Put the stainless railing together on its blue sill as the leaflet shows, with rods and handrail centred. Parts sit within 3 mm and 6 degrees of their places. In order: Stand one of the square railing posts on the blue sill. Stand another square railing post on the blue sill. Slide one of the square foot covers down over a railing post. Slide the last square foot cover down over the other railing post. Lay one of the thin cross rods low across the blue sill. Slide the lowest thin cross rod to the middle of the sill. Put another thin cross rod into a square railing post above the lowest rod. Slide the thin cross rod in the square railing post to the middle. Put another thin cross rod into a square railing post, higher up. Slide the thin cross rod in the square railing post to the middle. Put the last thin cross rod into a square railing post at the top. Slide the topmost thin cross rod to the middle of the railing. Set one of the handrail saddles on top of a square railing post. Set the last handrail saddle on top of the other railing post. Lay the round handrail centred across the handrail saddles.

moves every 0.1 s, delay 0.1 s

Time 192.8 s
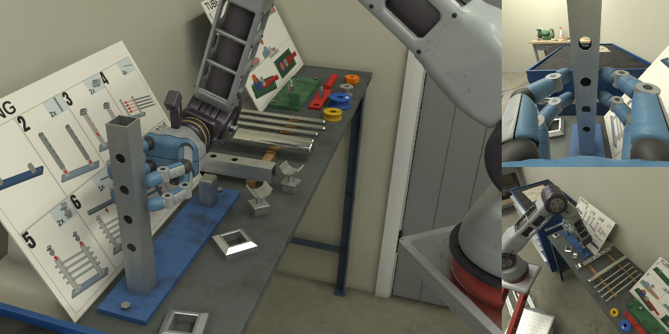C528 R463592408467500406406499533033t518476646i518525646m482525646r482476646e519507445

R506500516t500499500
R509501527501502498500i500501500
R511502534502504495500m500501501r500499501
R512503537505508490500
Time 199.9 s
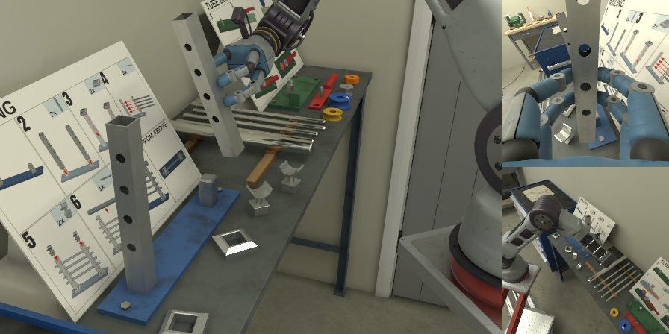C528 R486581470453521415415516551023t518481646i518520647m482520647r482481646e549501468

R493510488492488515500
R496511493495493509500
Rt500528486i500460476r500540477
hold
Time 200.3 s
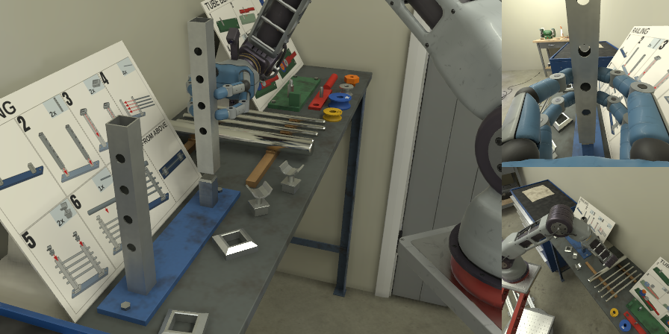C528 R484585465466502406406500534023t518481646i518520647m482520647r482481646e540513473

R500499500500500500500
hold
hold
hold
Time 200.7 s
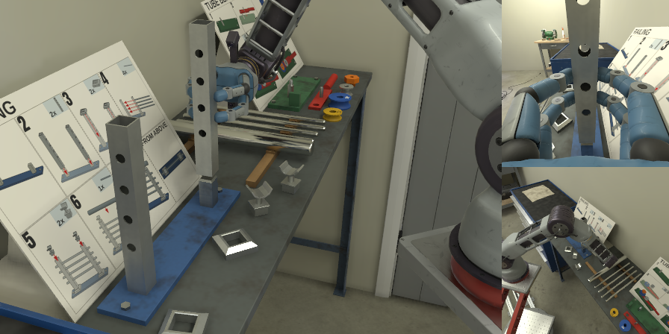C528 R484585465467501406406500533023t518481646i518520646m482520647r482481646e539514473

R500504500
R501508500500501500500
R501511500
R501512500
R499517500
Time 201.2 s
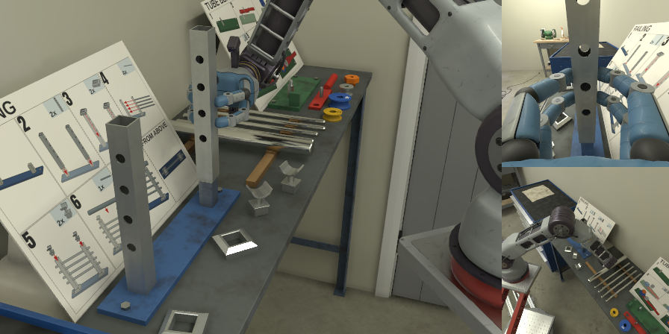C528 R484588465466501406406500534023t518481646i518520646m482520647r482481646e539515474

R500521500
R500523500
R500521500
R500517500
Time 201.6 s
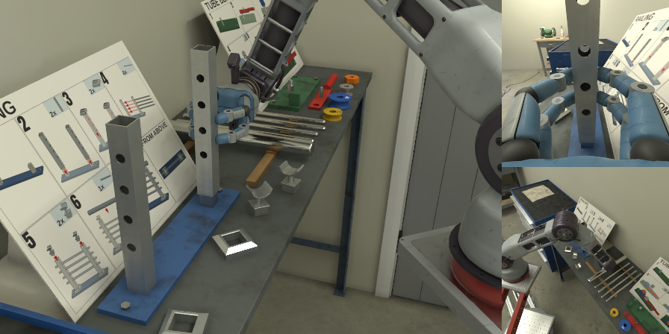C528 R484596465466501406406500534023t518481646i518520646m482520647r482481646e537521477

R500512499
hold
R500501500
hold
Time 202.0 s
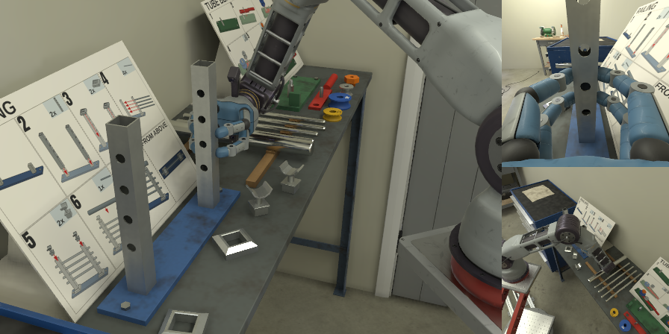C528 R484601465466501406406500534023t518481646i518520646m482520646r482481646e536525478

hold
R500502500t500515494i500478490m500477491r500522491
Rt499500500i500499500m500499500r500501500
Rt500499500i500501500m500501500r500499500
hold
Rt500500499
Ri500500499m500500499r500500499
R501500500t500496500i500504500m500504500r500496500
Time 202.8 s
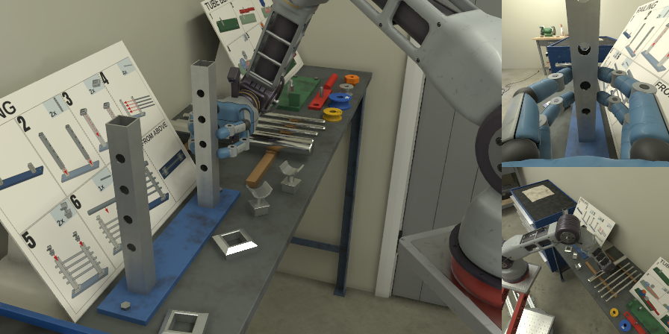C528 R484602465466501406406500534028t518478646i518522647m482522647r482478647e536525478

Rt500491501i500509500m500509500r500491500
Rt500488500i500512500m500512500r500488500
Rt500488500i500512500m500512500r500488500
Rt500491500i500510500m500510500r500490500
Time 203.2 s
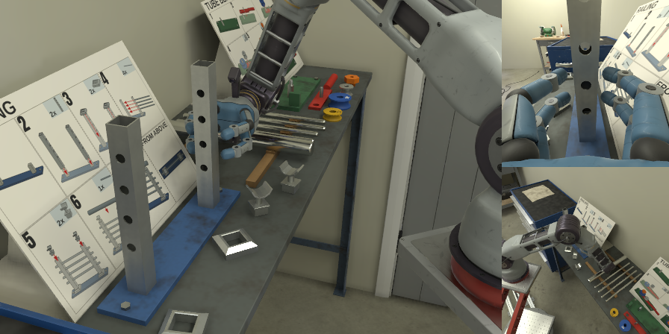C528 R484602465466501406406500534048t518468647i518532647m482532647r482469647e536525478

Ri500506500m500506500r500494500
hold
Ri500501500
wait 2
R501500504
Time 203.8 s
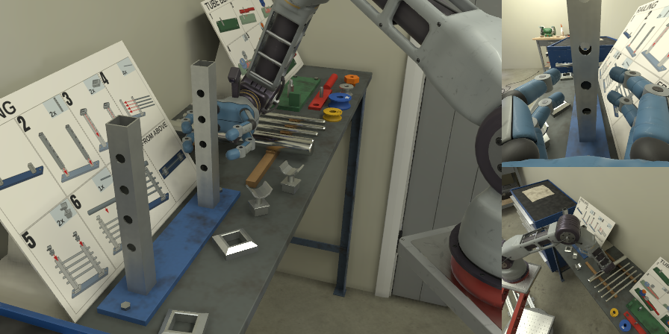C528 R484602465466501406406500534062t518461647i518539647m482539647r482461647e536525478

R503500511
R508500519499501498500
R514499526499502495500
R520497523497505489500
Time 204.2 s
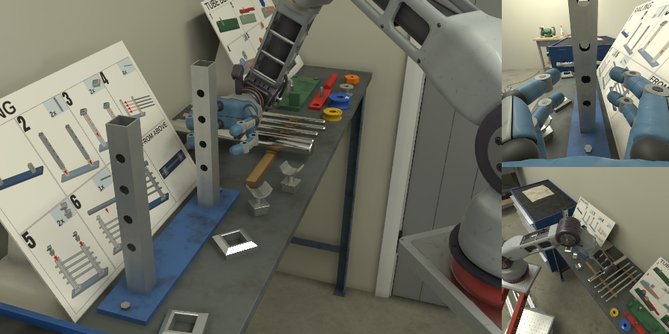C528 R486602470465501406406502535062t518461647i518539647m482539647r482461647e537526480

R523495510495509481500
R523495497494512475500
R522495489493512472500
R520496483493512472500
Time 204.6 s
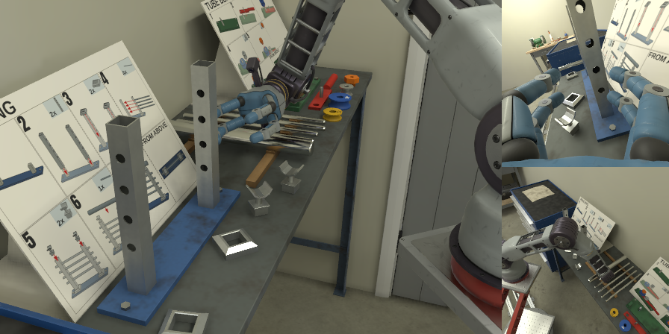C528 R495600473454506412416530546062t518461647i518539647m482539647r482461647e546521482

R517497478493512473500
R514499473494512473500
R512500467494512472500
R509501461493512472500
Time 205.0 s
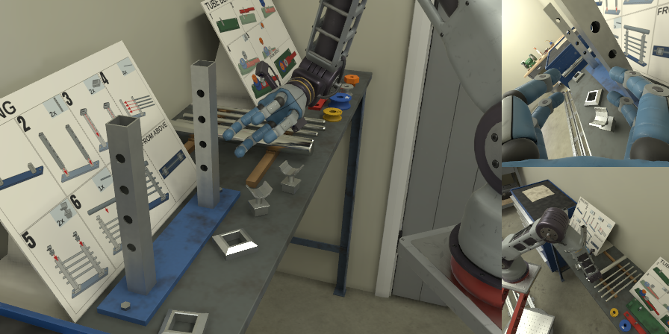C528 R501600464443517420444563553062t518461647i518539647m482539647r482461647e554507476

R505503457493512473500
R501505454493512473500
R497505450494512472500
R494507448494512472500
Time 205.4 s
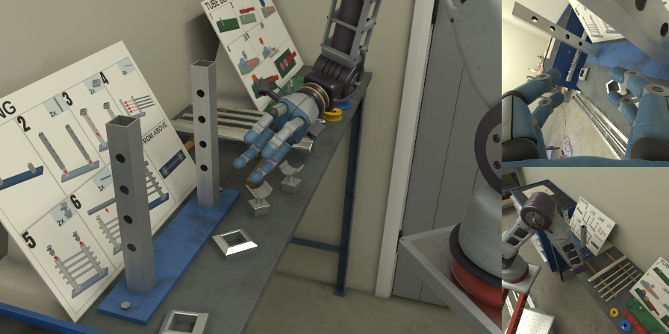C528 R503602446439532428483584552062t518461647i518539647m482539647r482461647e556495464

R492508448494512473500
R489509449493512473500
R487509451493512473500
R485509453493513473500
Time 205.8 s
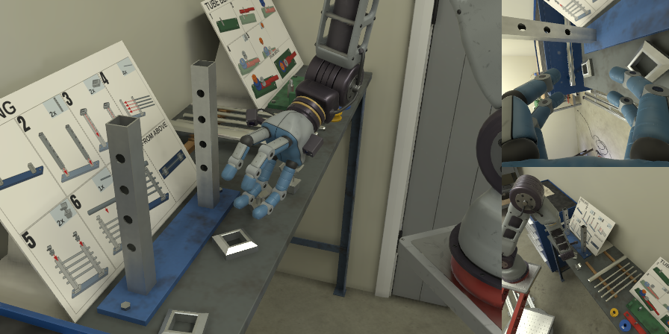C528 R499606424443549434525587543062t518461647i518539647m482539647r482461647e552485448

R485509456494513473500
R484510459493513472500
R484510462493512472500
R483510464493512473500
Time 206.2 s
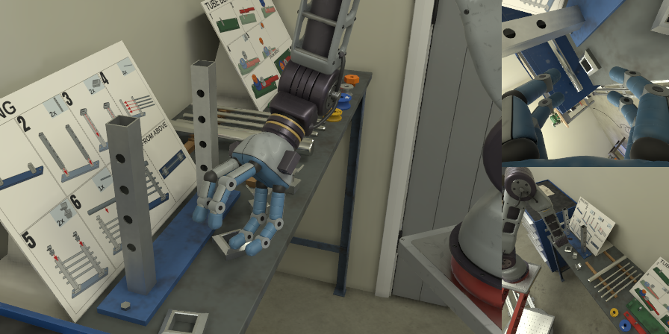C528 R492610407454563438564572526062t518461647i518539647m482539647r482461647e546481432

R483509467493513473500
R483510470493513473500
R484510472493513473500
R484510475493513472500
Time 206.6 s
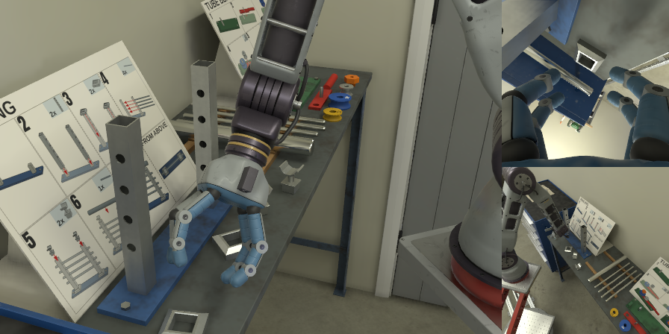C528 R486615394469572438589544507062t518461647i518539647m482539647r482461647e539482421

R484509477493513472500
R485508481494511476500
R489506485495509481500
R493504491497506487500
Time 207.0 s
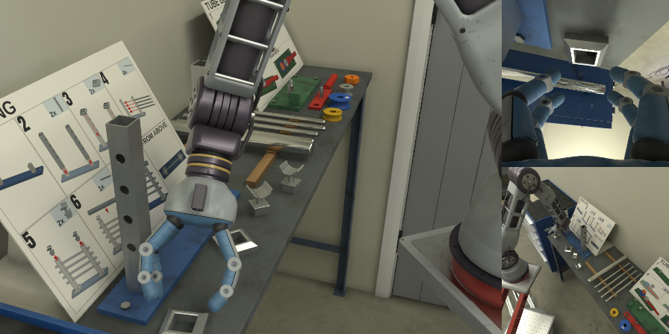C528 R480618385485575435599509488062t518461647i518539647m482539647r482461647e530486415

R497502496498503494500
hold
R500500500
hold
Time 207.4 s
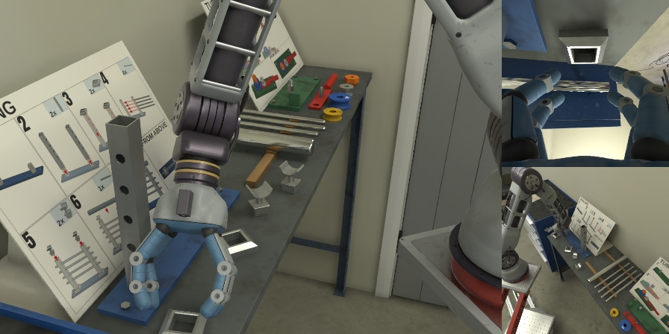C528 R479619383489574434599501484062t518461647i518539647m482539647r482461647e526488415

hold
R500508501
R500516501500501499500
R499518501
R500514501500500500500
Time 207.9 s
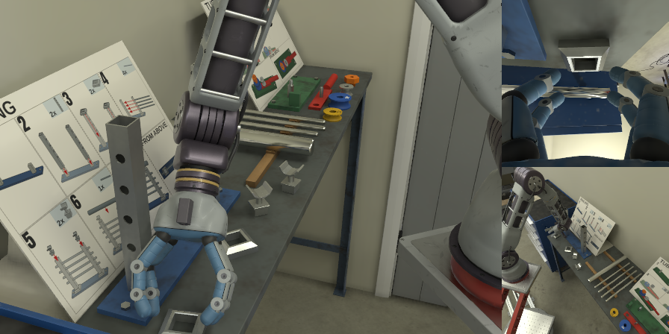C528 R479623383489574434599500483062t518461647i518539647m482539647r482461647e524491415

R500511501
R500509500
R500506500
hold
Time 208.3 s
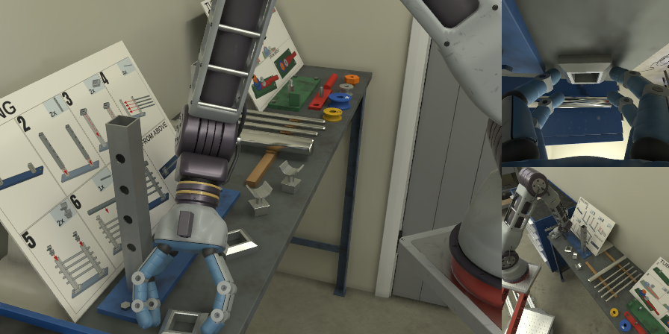C528 R479627384489574434599500484062t518461647i518539647m482539647r482461647e520494416

hold
Rt500504500i500497500m500496500r500504500
Rt500505500i500495500m500495500r500505500
Rt500505500m500495500r500505500
Rt500505500m500495500r500505500
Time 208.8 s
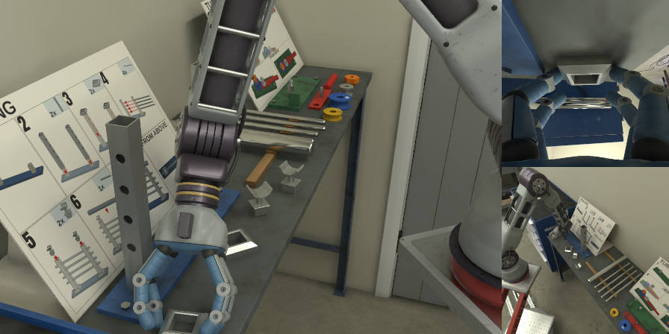C528 R479627384489574434599500484058t518465647i518538646m482536647r482465647e520494416

R500501500t500505500i500495500m500495500r500505500
hold
Rt500505499i500493500m500493499r500507499
Rt500516495i500475494m500478493r500522493
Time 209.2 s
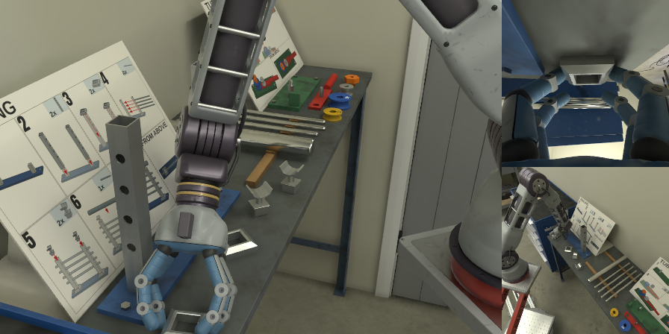C528 R479627384489574434599500484054t518468647i518538647m482531647r482470647e520494416

Rt500526491i500461487m500465486r500534486
Rt500523492i500463488m500473489r500527489
R500493500t500521494i500469492m500491497r500509498
R500479500t500515497i500476496m500505504r500495504
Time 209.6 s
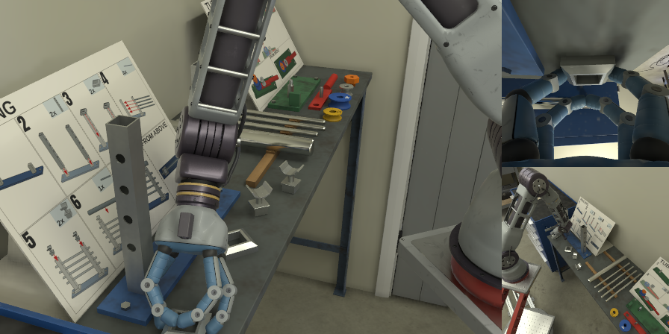C528 R479627384489574434599500484050t518470646i518536646m482506639r482494638e520494416

R503463499500502501500t500511498i500482497m500509505r500491505
R506451500500504500500t500506499i500489499m500514505r500486505
R509445501500504500500t500505499i500492499m500514504r500486504
R510444503500504500500
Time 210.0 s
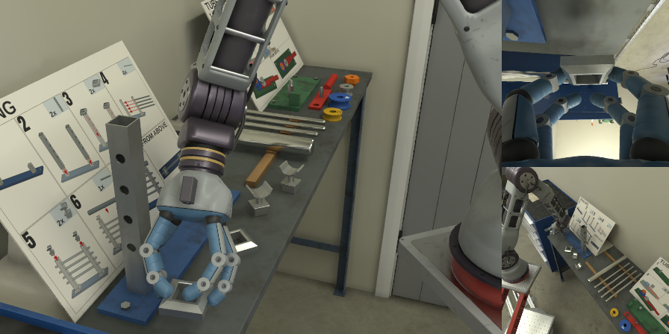C528 R480612384486574435598500480051t518469647i518537647m482516644r482484644e531485414

R509444504500504500500
R509444506500504500500t500505499i500493499m500503500r500497500
R507444507499504500500i500494499m500503500r500497500
R505444509499504500500i500493499m500502500
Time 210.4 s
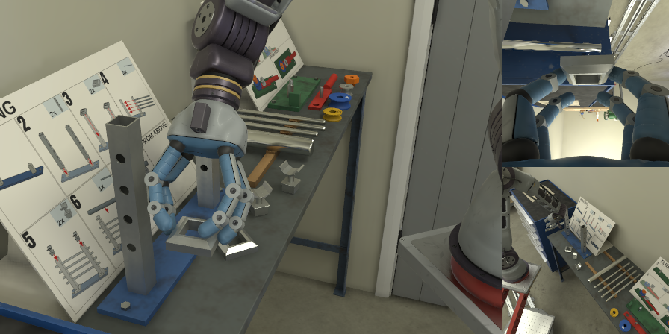C528 R484589386482575436597501474052t518469647i518537647m482524646r482476646e553473410

R500445512500504500500t500507499i500489499m500498500r500502500
R494446515500504500500t500510498i500485497m500493498r500507498
R484451518500503499500t500511498i500482497m500491498r500509498
R473458521500502499500t500510498i500485498m500495499r500505499
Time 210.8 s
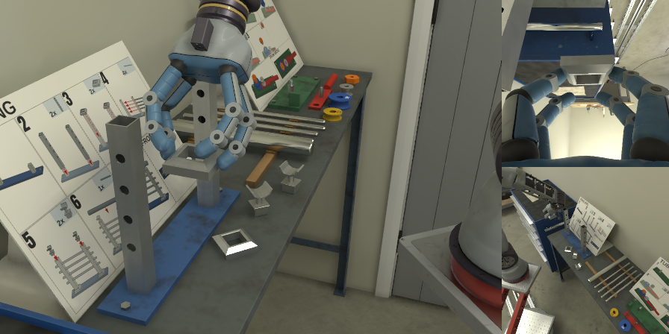C528 R483566391478575437595501468051t518469647i518537647m482521645r482479645e571468406

R463470523500502500500t500508499i500488499m500501501r500499501
R455482523t500506499i500491499m500505501r500495501
R457495520t500505499i500492499m500506501r500494501
R469507513i500493499m500505501r500495501
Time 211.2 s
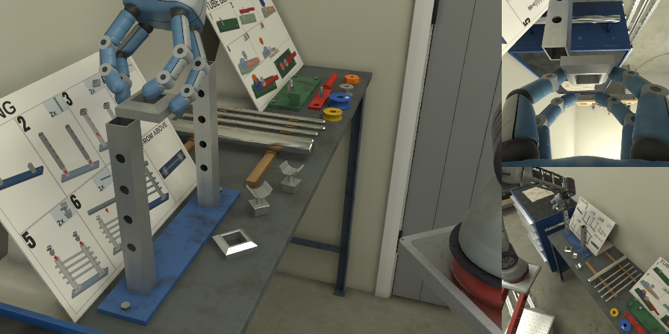C528 R468555400477575438594501466052t518469647i518537647m482521645r482479645e565469409

R484510507t500504499i500494499m500504501r500496501
R493507503m500503501r500497501
hold
Rt500505499i500492499m500499500r500501500
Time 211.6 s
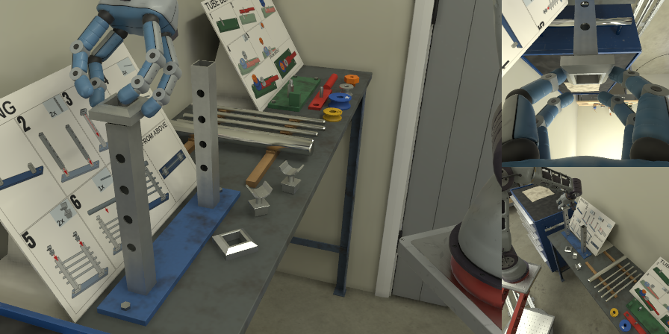C528 R461558403477575438594501466052t518469647i518537647m482525646r482475646e556472413

Rt500507499i500489499m500497499r500503499
Ri500488499m500496499r500505499
Ri500490498r500503499
R499502500t500506499i500492499m500501500r500499500
R499507500500499499500t500505499i500493499r500497501
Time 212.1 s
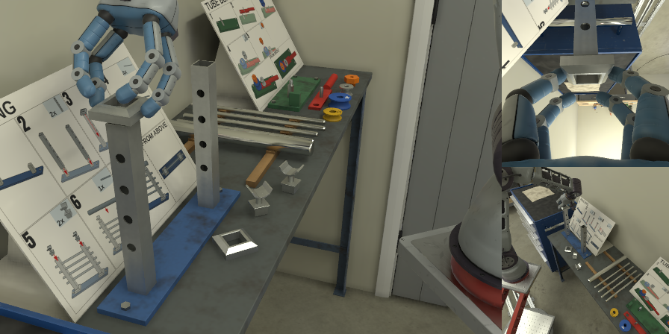C528 R461558403477575438594501466052t518469647i518536647m482522645r482478645e556472413

R499511500i500494499m500503501r500496501
R499513500t500504499m500503501
R500517500i500495499r500498500
R500525500501500499500
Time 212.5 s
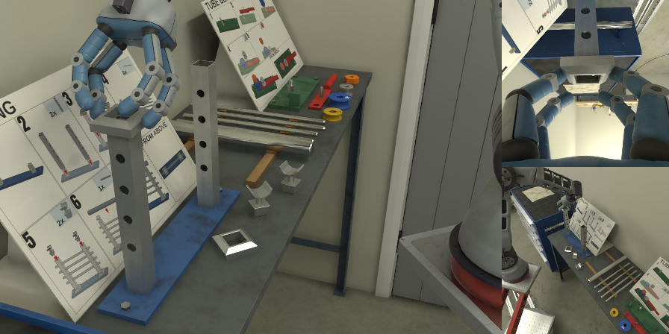C528 R461562403478575437594500467052t518469647i518537647m482525646r482475646e554473413

R500531499502500499500t500506499i500492499m500499500r500501500
R499537499503500499500t500508499i500487499m500495499r500506499
R500540500503501499500t500509498i500486498m500493498r500507498
R500543500t500508498i500488498m500495498r500505499
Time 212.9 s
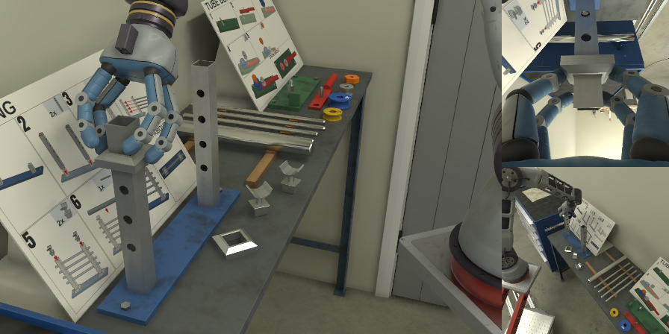C528 R461576403479577439594500467052t518469647i518537647m482523646r482477646e549476415

R501544500t500506499i500490499m500500499r500499500
R500545501t500505499i500492499m500504501r500496501
R501545501i500493499
R500545500t500504499i500494499m500504501r500496501
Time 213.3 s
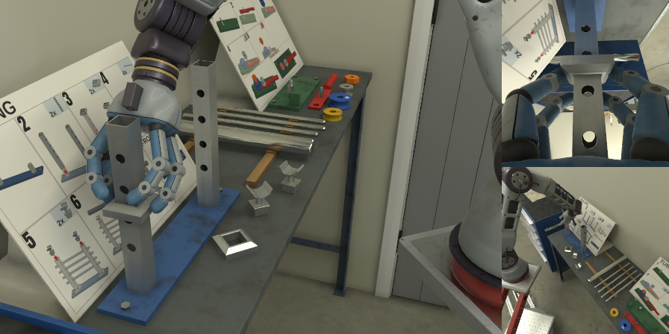C528 R461594403479577440594500466052t518469647i518537647m482522645r482477645e539480417

R501545500m500503501
R500545500
R500543501t500505499i500492499m500499500r500501500
R500541501t500508498i500489498m500496499r500504499
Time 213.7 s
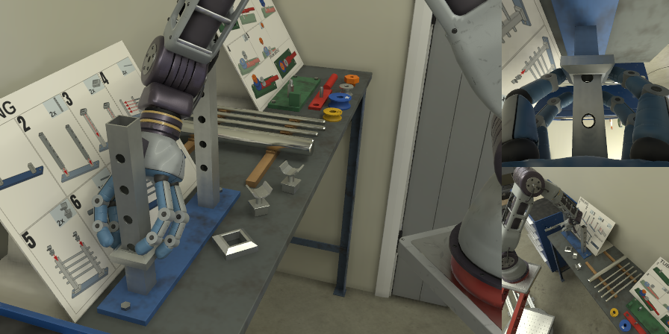C528 R461613403479577440594500467052t518469647i518537647m482525646r482475646e529488421

R501533501i500488498m500495499r500505499
R501523500m500497499r500503499
R501512500t500506499i500490499m500499500r500501500
R500505500t500505499i500492499m500502500r500498500
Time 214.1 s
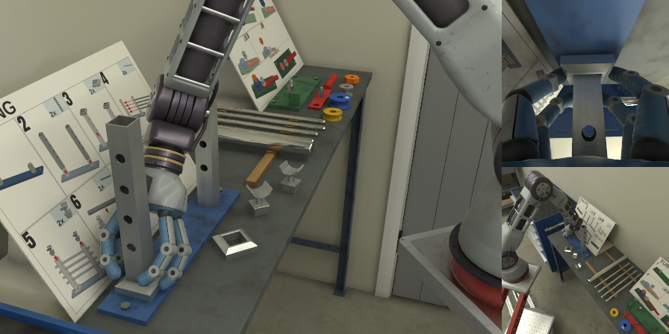C528 R461625403479577440594500467051t518469647i518537647m482521645r482479645e520496424

Ri500493499m500504501r500496501
Rt501504500i500494500
hold
Rt500502500i500497500m500501500r500499500
Rt500500499i500499500m500498500r500502500
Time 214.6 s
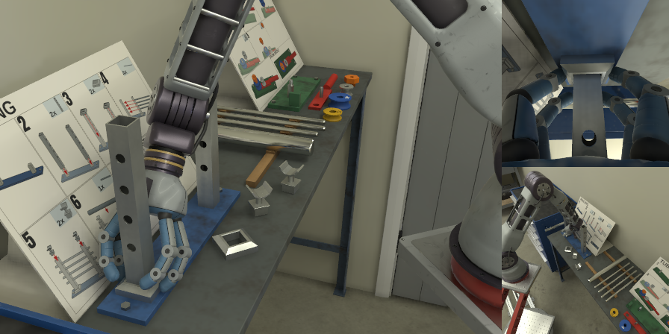C528 R461625404479577440594500466053t518468647i518537647m482525646r482475646e520496424

Rt500499500i500500499m500499500r500501500
Ri500501500
Rt500499500m500501500r500499500
Ri500502501m500502500r500498500
Rt500495500i500506501m500506500r500494500
Rt500493499i500511500m500513500r500487500
Rt500495500i500512500r500488501
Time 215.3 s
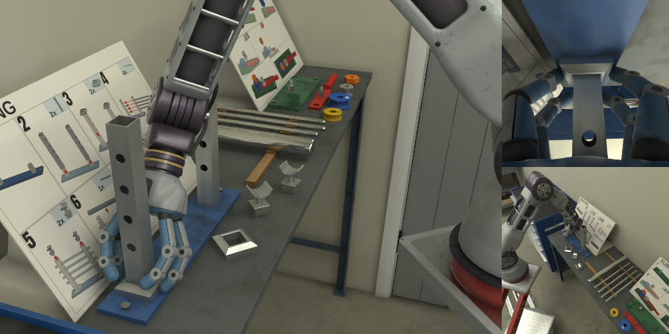C528 R461625404479577440594500466056t518466647i518538646m482526646r482474646e520496424

Ri500512500m500509501r500491501
Ri500501500
Ri500496500r500498500
R502495505502500499500i500494500m500501500
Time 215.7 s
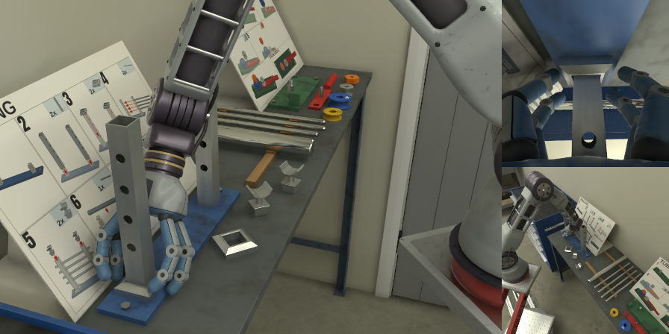C528 R461625404479577440594500466073t518461647i518549647m482538647r482462647e520497424

R504486514507500498500i500495500
R508478524514499495500i500496500
R511475532522499492500i500496500
R516477531521506493500
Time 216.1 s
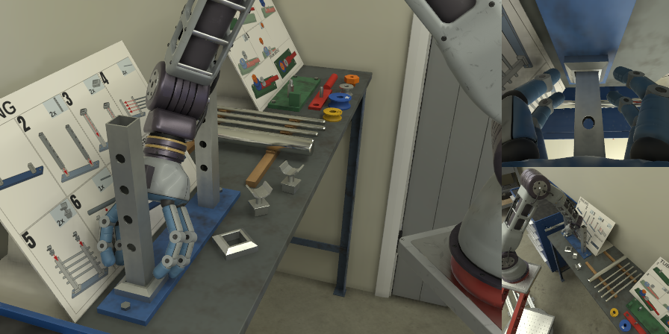C528 R463621409482583448594500467067t518461647i518543647m482539647r482461647e525492423

R523483521512518497500i500497500
R531492515502527501500
R536500515497530503500
R539507519495530504500
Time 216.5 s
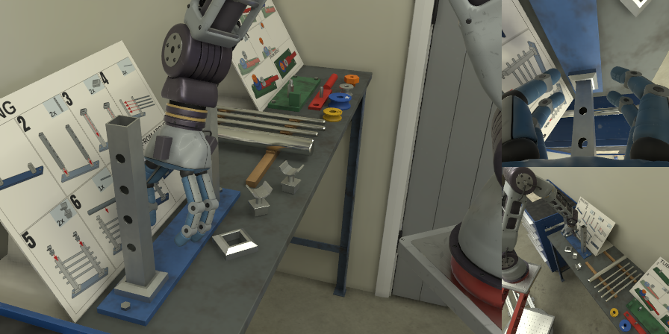C528 R472614419478592467585502447063t518461647i518540647m482539647r482461647e538482419

R541511523495530505500
R537512524496528504500
R529510520497522503500
R518507513498514502500
